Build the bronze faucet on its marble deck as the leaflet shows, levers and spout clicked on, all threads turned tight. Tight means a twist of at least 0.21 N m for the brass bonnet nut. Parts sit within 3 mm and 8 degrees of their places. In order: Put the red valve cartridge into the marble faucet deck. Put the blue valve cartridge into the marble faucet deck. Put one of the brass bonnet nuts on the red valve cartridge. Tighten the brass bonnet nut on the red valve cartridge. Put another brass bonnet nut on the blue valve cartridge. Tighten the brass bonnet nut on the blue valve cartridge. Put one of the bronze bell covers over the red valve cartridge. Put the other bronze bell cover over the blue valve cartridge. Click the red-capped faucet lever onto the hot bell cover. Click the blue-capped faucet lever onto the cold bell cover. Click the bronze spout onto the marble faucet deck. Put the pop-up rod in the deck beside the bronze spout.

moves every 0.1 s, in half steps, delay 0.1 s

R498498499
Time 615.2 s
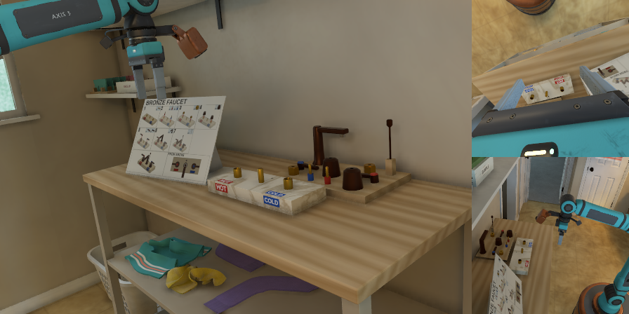C513 R449518506500600500443500582110

E509502
E533508
E567517
E602525
E628532
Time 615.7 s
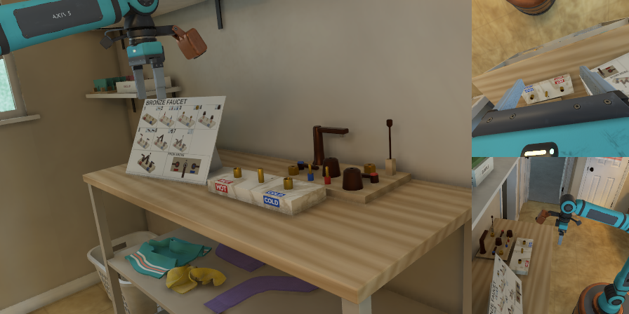C513 R449518506500600500443500582110

E640534
E635533
E614528
E579520
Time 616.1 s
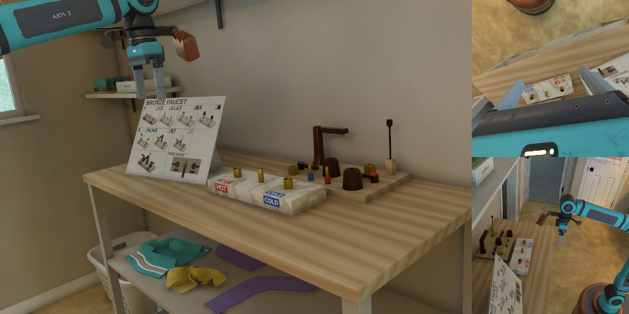C513 R449518506500600500443500582110

hold
hold
hold
hold
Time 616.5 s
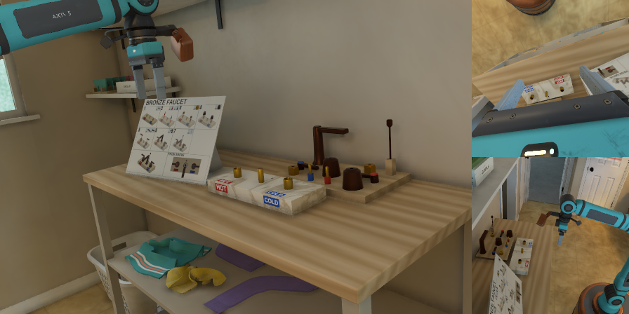C513 R449518506500600500443500582110

hold
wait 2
E490508
E465530
E431560
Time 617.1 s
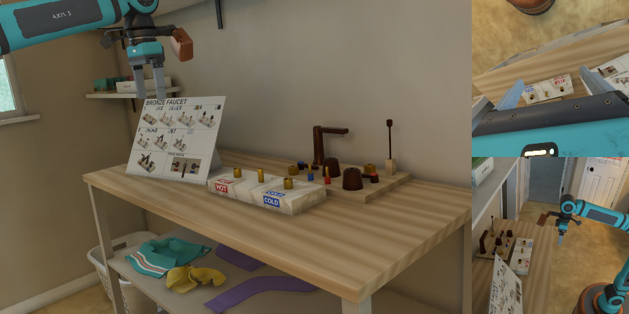C513 R449518506500600500443500582110

E399588
E380605
E379606
E398590
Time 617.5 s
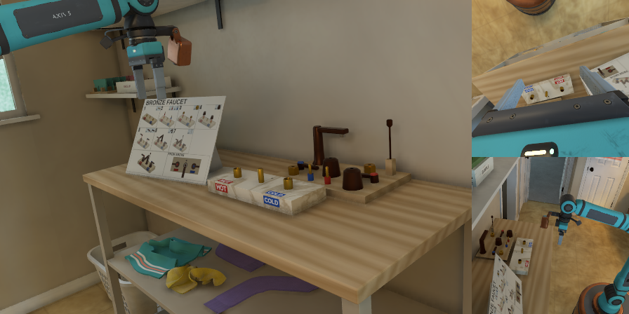C513 R449518506500600500443500582110

E432560
hold
hold
hold
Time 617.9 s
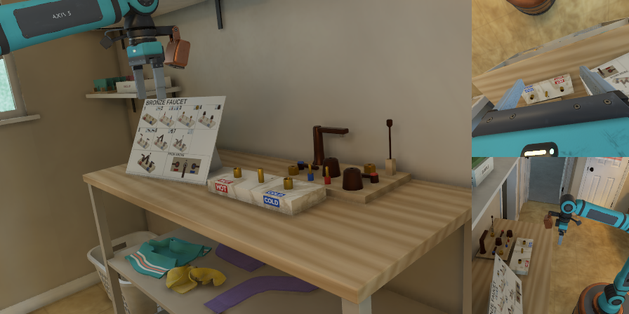C513 R449518506500600500443500582110

hold
hold
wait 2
B505498500
B514494500
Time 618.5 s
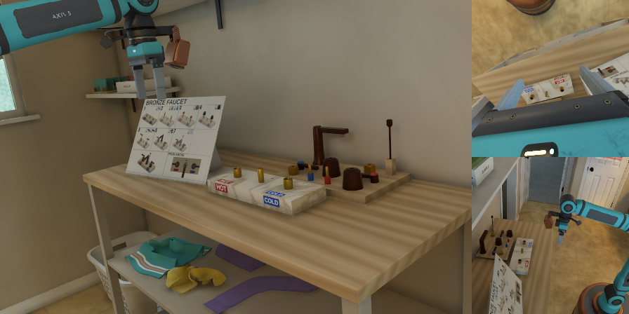C513 R450518506500600500443500582110

B525488501
B536483501
B545478502
B553475502
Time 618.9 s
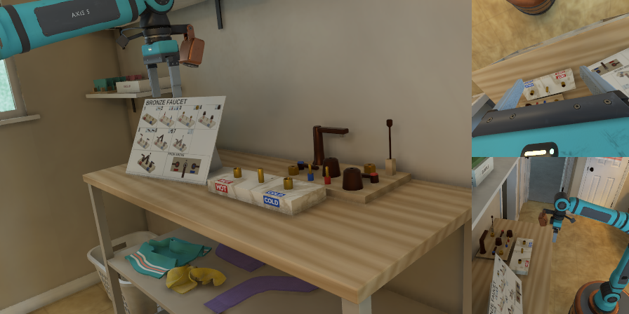C513 R461518508500600500443500582110

B559472502
B563471502
B565470502
B565470502
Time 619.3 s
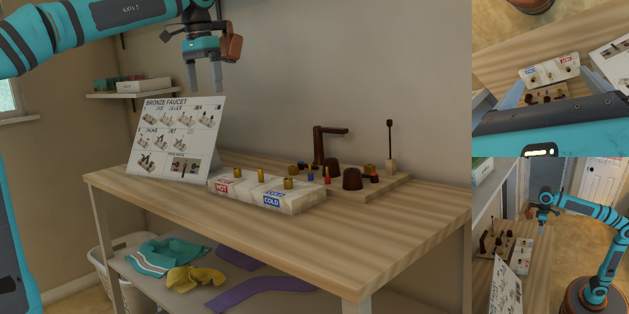C513 R490518514500600500443500582110

B562470502
B558472502
B551476501
B544480501
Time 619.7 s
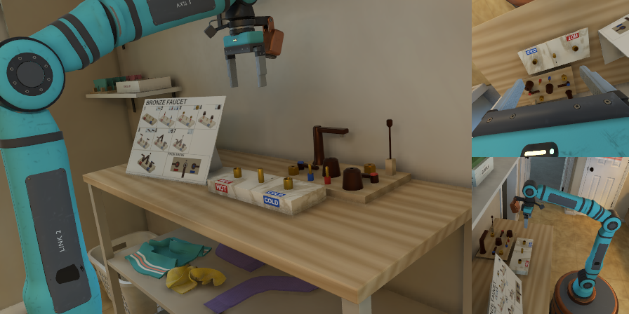C513 R515518519500600500442500582110

B534484501
B524489501
B512494500
hold
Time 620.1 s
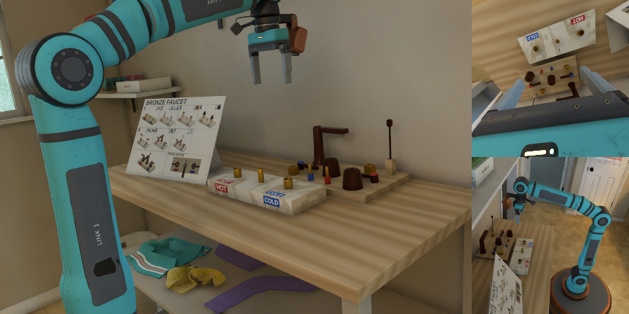C513 R526518521500600500442500582110

hold
hold
hold
hold
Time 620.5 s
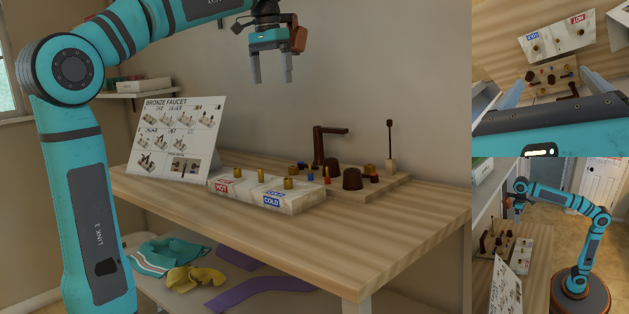C513 R526518521500600500442500582110

hold
R510504503
R524512507
R549528518500498500500
R570540525500494500500
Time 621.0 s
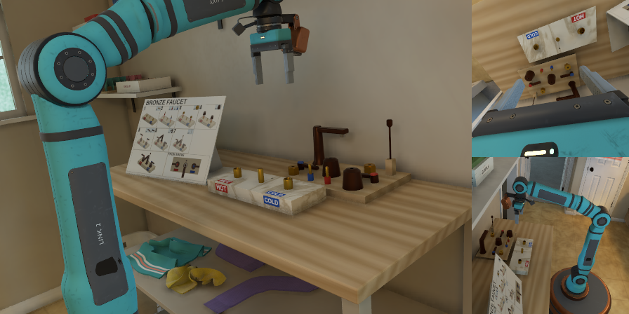C513 R528519522500600500442500582110

R594554533500492500500
R611562538500492500500
R608560539501492498500
R597552534501494498500
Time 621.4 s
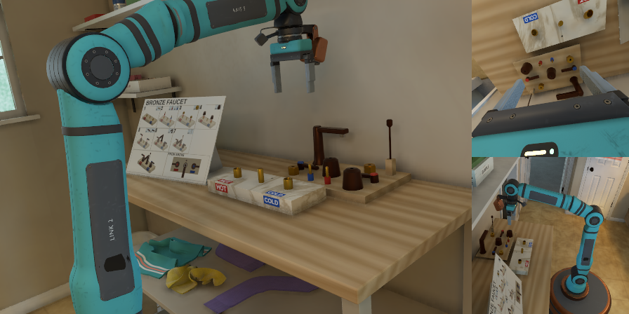C513 R542528527499600500439500579110

R570538524501496498500
R549526516
R525512507
hold
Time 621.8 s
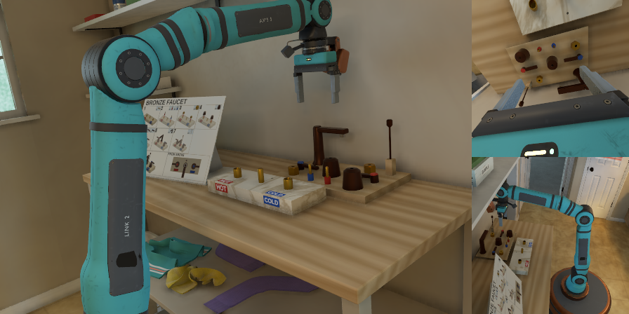C513 R557536532500600500437500577110

hold
R498498499
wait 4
R497496497
hold
hold
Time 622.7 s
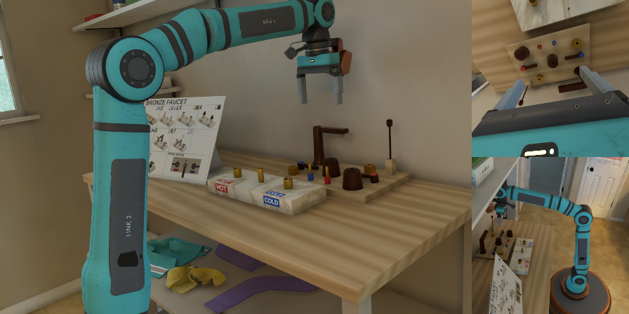C513 R558536533500600500437500577110

R496510492500500500460
R497528485500500500460
R496556471500500500460
R494580459500500500460
